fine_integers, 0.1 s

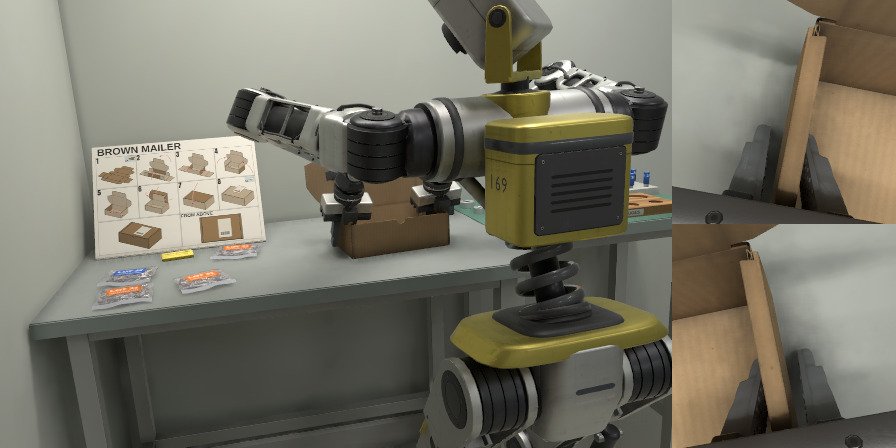R 530 -69 22, 41 -6 -91, 3 -100 7, 24. L 526 166 22, 41 8 -91, 0 -100 -8, 23. Base. Camera -792 494 386, 95 -23 -23, -25 -97 -7
53039,-6929,2224,30054,647,6470,2365,52628,16562,2245,-29919,214,-6415,2321,0,0,0

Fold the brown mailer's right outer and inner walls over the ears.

53309,-7034,4715,29754,545,6624,2349,52826,16464,4635,-29621,118,-6588,2321,28,0,-1
